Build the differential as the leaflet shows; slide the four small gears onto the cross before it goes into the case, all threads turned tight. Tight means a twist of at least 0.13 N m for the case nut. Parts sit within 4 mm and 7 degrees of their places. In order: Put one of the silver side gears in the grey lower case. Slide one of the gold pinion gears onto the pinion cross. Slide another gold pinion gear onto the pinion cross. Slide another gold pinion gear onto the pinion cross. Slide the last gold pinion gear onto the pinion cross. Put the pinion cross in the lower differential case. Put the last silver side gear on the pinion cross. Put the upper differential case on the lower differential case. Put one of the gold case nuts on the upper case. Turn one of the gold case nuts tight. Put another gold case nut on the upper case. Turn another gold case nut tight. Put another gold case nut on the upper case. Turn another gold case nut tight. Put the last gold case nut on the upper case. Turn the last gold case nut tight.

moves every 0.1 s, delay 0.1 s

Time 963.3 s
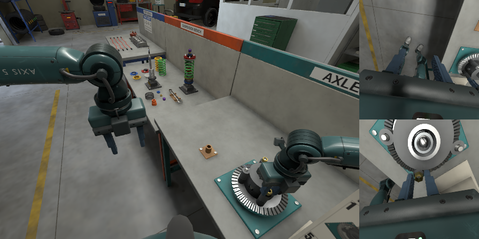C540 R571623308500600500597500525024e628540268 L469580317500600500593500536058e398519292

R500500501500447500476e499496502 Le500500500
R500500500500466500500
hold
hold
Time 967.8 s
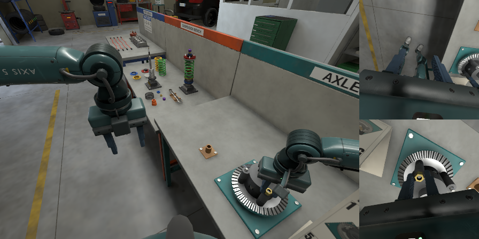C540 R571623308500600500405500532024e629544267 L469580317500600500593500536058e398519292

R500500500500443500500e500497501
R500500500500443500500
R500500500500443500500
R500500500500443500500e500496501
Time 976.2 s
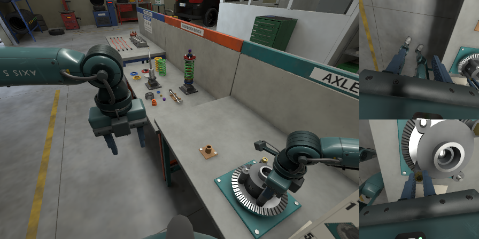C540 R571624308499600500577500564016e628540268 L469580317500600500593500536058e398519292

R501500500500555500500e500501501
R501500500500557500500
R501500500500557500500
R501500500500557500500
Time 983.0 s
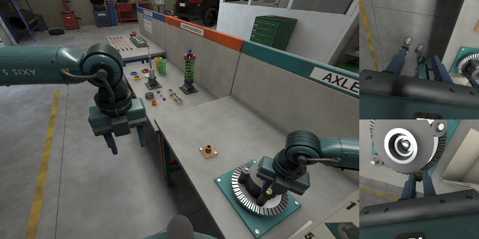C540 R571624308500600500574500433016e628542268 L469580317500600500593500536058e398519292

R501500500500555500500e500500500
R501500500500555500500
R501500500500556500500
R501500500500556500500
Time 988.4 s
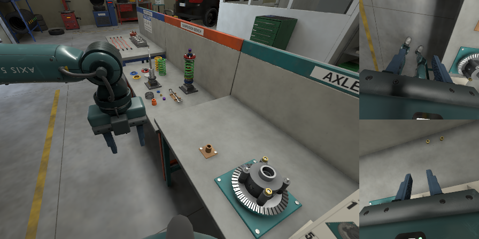C540 R653590284543588519541499409032e628543199 L469579317500600500593500536058e398518292

B472487503
B460481504
B453478504
B451477504
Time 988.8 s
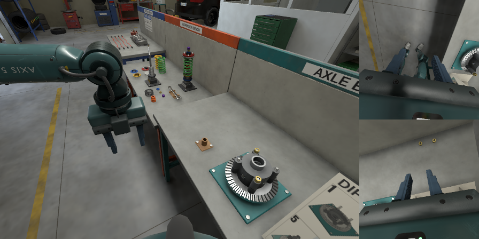C540 R653590284543588519541499409032e627543202 L469579317500600500593500536058e397519295

B454478504
B462482504
R500500500 B474488503
B488495501
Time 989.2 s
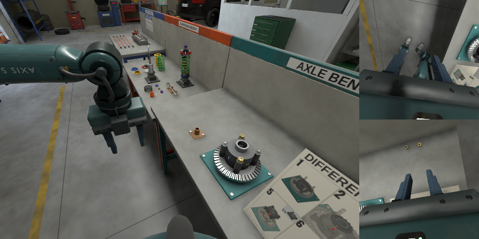C539 R652590284543588519541500409032e628544200 L469579318500600501593500536058e398519293

hold
hold
hold
hold
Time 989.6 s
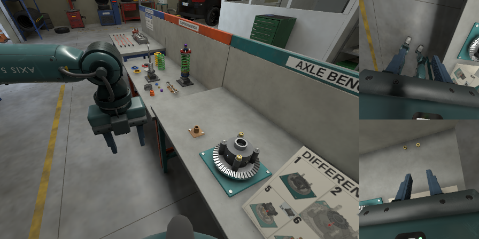C540 R653590284543588519541499409032e629543198 L469579317500600500593500536058e398518291

hold
hold
R516513507
R532527514
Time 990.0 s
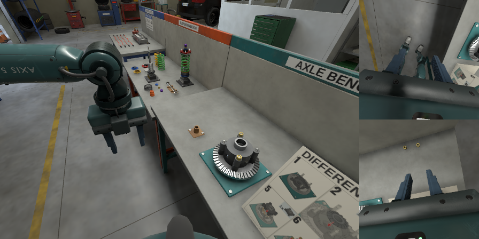C540 R656592285543588519541499409032e629543200 L469579317500600500593500536058e398518292

R537537517
R536542516e509502523 Le500500500
R534545515e508503524
R531547514501499500500e509499530
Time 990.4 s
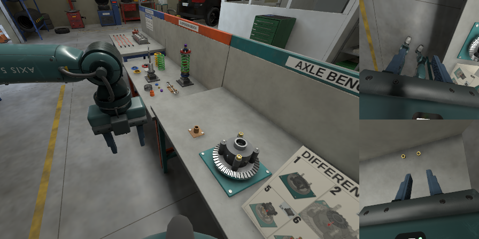C540 R671610292543588518541499409032e633543211 L469579317500600500593500536058e398519292

R529550513e508500535
R526552512
R525552512
R523551510
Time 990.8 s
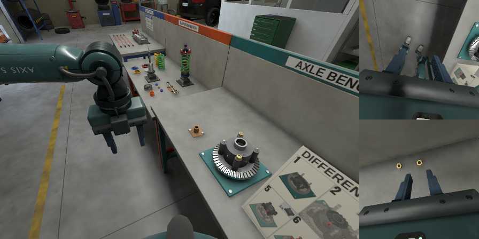C540 R683633297542589519542500409032e636543229 L469579317500600500593500536058e398518292

R519543509
R515534508e496513538 Le500499500
R509519505
R503508500500499500500
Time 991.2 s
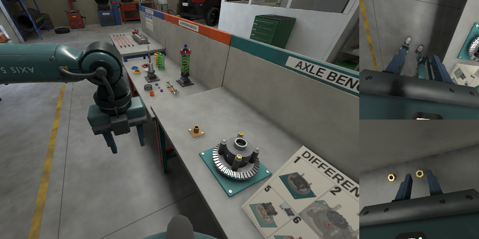C540 R690648300542589519542500409032e635547245 L469579317500600500593500536058e398518292

R500500501
hold
hold
hold
R502506501500499500500
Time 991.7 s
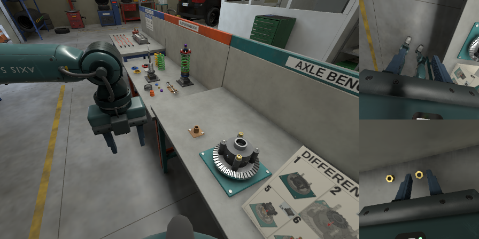C540 R690648301542588520543500410032e635547245 L469579317500600500593500536058e398518292

R503512502500498500500
R504512503
R504509502
R503504501
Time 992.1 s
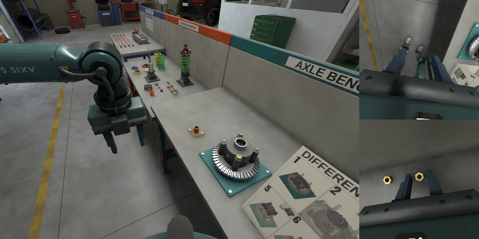C540 R691652301542588521544500410032e634550249 L469579317500600500593500536058e398518292

hold
hold
R500500500501500500468
hold
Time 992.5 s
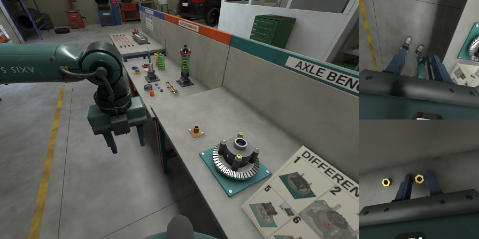C540 R692653302542588521544500410032e634551250 L469579317500600500593500536058e398518292

hold
hold
hold
hold
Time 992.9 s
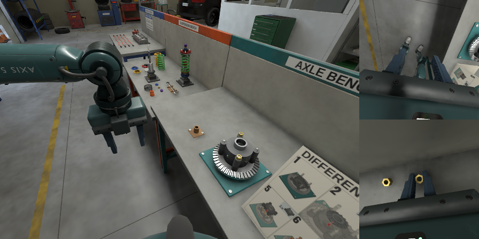C540 R692653302542588521544501410016e634551250 L469579317500600500593500536058e398518292

R495490498499500500500
R488480498
R478473509500501500500
R470471523
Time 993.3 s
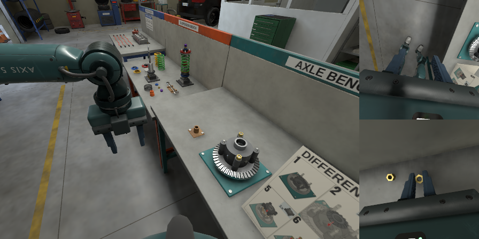C540 R686645303542588521544500410016e636546244 L469579317500600500593500536058e398518292

R465470532500502500500
R465471535500503500500
R464471537500502500500
R463472537500502500500
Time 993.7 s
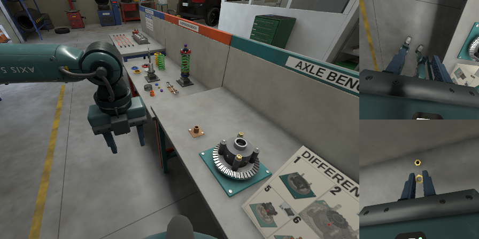C540 R671632318543588519541500409016e636544245 L469579317500600500593500536058e398518292

R463472537500502500500
R463471537500502500500
R464471537500502500500
R464472537500502500500e491494533
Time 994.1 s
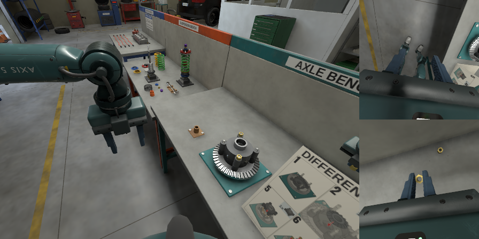C540 R656621332544588518538500408016e634543252 L469579317500600500593500536058e398518292

R463472536500502500500e489492534
R463473534500503500500
R460477531500503500500
R455482526500503500500
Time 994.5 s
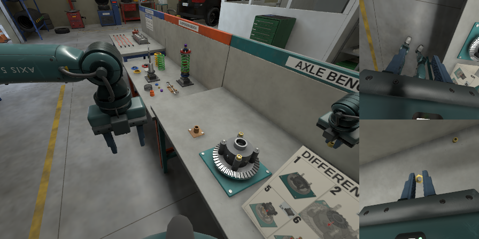C540 R637607350544588516534500406016e628540270 L469579317500600500593500536058e398518292

R451489519500504500500
R447494513500505500500
R445498509500506500500
R442501506500506500500e475498530
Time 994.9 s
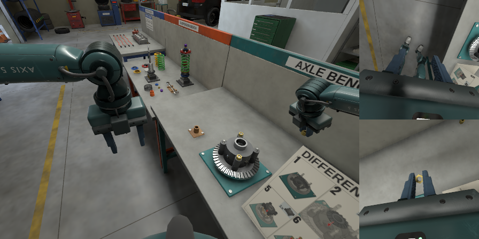C540 R614604356546588513527500404016e619539283 L469579317500600500593500536058e398518292

R443505501500505500500
R445509495500505501500
R446515488500504501500
R451519484500503500500
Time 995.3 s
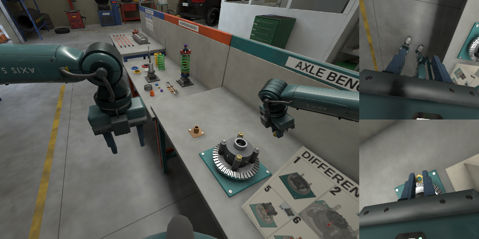C540 R589608354546588510519500402016e609541293 L469579317500600500593500536058e398518292

R468523488
R485524494499501500500
R495516498
hold
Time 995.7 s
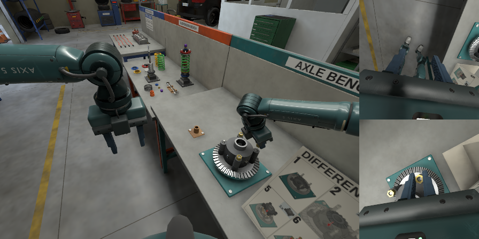C540 R580617351547588508517500402016e604545296 L469579317500600500593500536058e398518292

R500500500
hold
R500500500
R500501500
R499502499
R499504499
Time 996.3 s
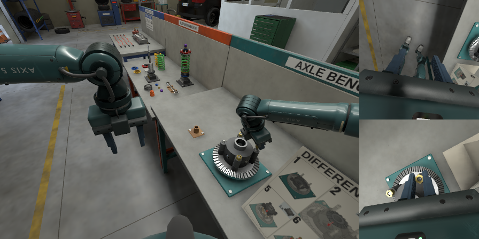C540 R579618351546588508517500402016e604545296 L469579317500600500593500536058e398518292

R499505499
R500506500
R500506500
hold
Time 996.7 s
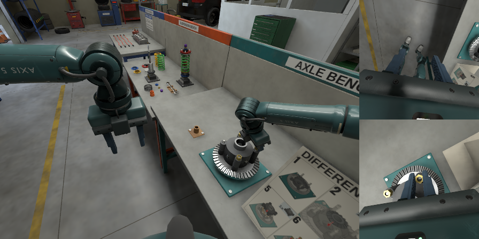C540 R579620350547588508518500402016e604547296 L469579317500600500593500536058e398518292

hold
R500503500
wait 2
R501501500
R502500500500500501500
R502502500
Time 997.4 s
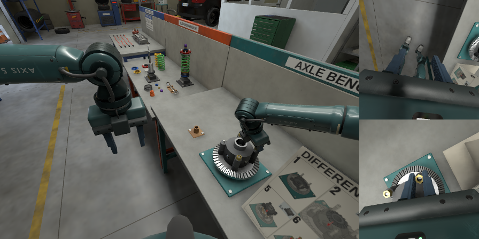C540 R579620350546588508518500402016e604546296 L469579317500600500593500536058e398518292

R501505500
R500504500
hold
R500501500
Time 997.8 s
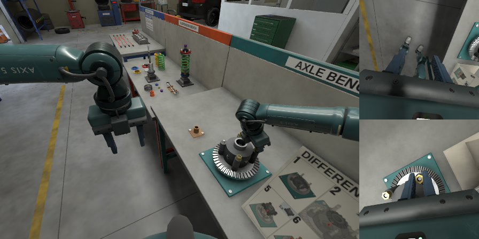C540 R580621350546588508517500402016e604547296 L469579317500600500593500536058e398518292

hold
R500501500500500500510
R500501500500500500509
hold
hold
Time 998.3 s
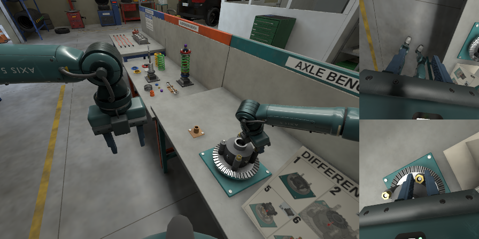C540 R580621350546588508517500402025e604547296 L469579317500600500593500536058e398518292

R500500500499498502500
R498500500496488513500
R497501500492477525500
R497501499489473529500
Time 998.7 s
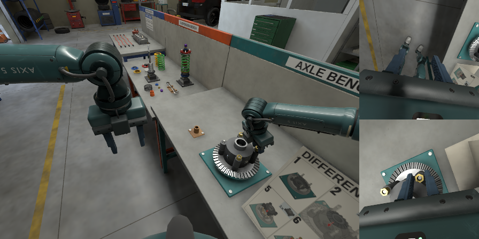C540 R579622350527596509535499406025e611547291 L469579317500600500593500536058e398518292

R497500499487471527500
R498499500491466515500
R499500500497461505500
R500501499499459501500
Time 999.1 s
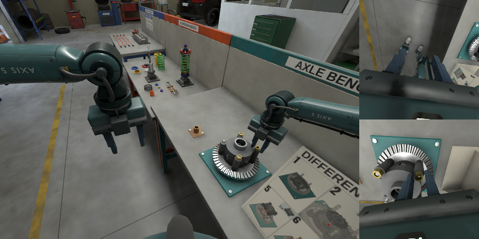C540 R578622350499600500577501436025e615548287 L469579317500600500593500536058e398518292

R500501499500462500475
R500501500500476499500
hold
hold
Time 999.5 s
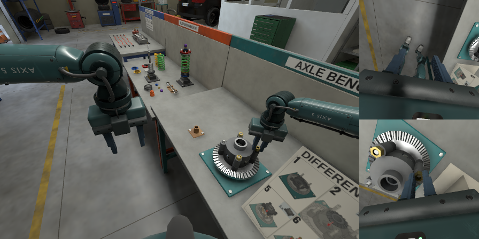C540 R578622350500600500595500467016e614548287 L469579317500600500593500536058e398518292

R500500500500500500500
hold
hold
R500501500
R500502500
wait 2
R500502500500523500500e499497502
R500502500500547500500
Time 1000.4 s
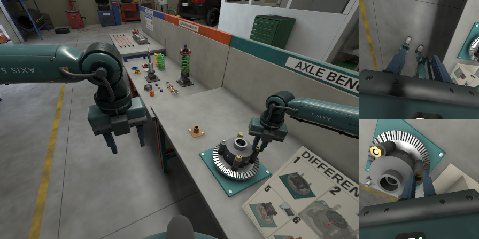C540 R578622350499600500589500454016e614547287 L469579317500600500593500536058e398518292

R501502500500554500500
R501502500500556500500
R501502500500555500500
R501502500500555500500
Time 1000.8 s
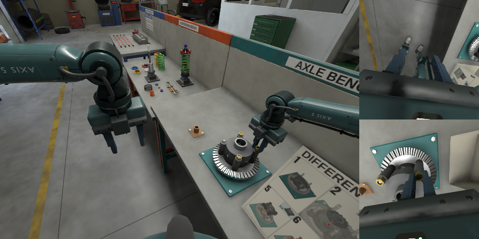C540 R578622350500600500527500404016e615548287 L469579317500600500593500536058e398518292

R501502500500556500500
R501502500500556500500e500499500
R501502500500556500500
R501502500500556500500
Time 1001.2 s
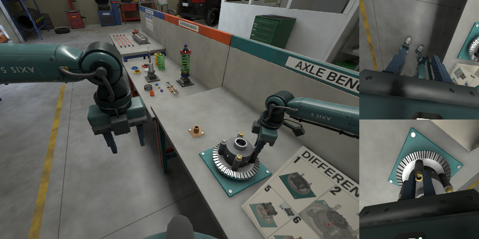C540 R578622350500600500446500416016e614548287 L469579317500600500593500536058e398518292

R501502499500555500500
R501502499500555500500
R501502499500555500500
R501502499500555500500e500501500
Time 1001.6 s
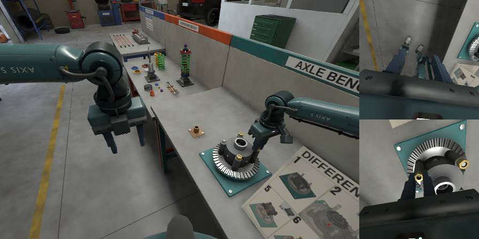C540 R578622350500600500401501483016e614549287 L469579317500600500593500536058e398518292

R500502499500556500500
R500502499500556500500
R500502499500556500500
R500502499500555500500e500499500
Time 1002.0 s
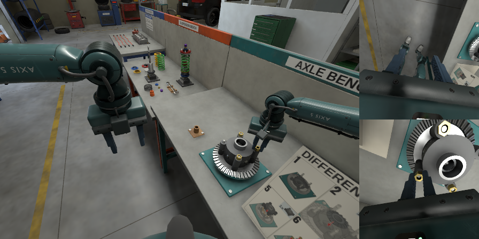C540 R578622350500600500416501554016e614549287 L469579317500600500593500536058e398518292

R500502499500556500500
R500502499500551500500
R500502499500531500500
R500502499500511500500
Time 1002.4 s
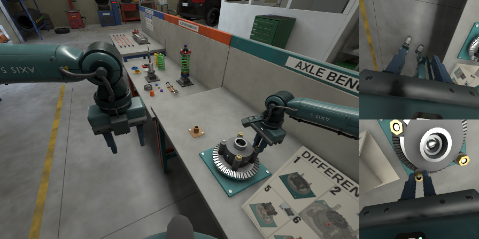C540 R578622350500600500477500597016e614549287 L469579317500600500593500536058e398518292

hold
hold
R500502500500500500510
R500502500500500500508
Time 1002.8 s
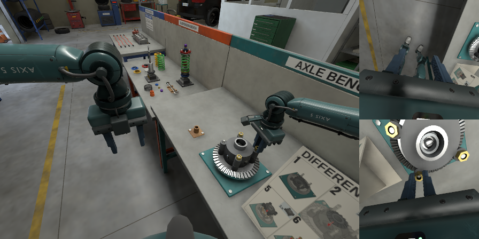C540 R578622350500600499481501598019e614549287 L469579317500600500593500536058e398518292

hold
hold
R500499500500496500500
R500499500500477500500
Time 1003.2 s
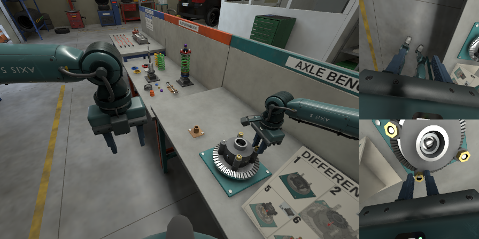C540 R578622350500600499479501598024e614550287 L469579317500600500593500536058e398518292

R500498500500456500500
R500498500500446500500
R500499500500445500500
R500500500500445500500e500495501
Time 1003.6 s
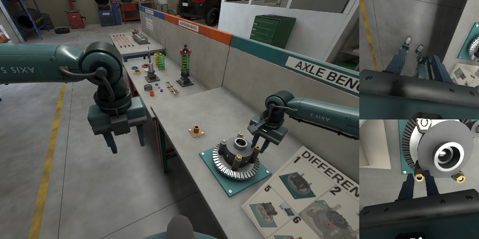C540 R578622350501600500418501557024e614549287 L469579317500600500593500536058e398518292

R500500500500446500500
R500500500500446500500
R500500500500445500500
R500501500500445500500
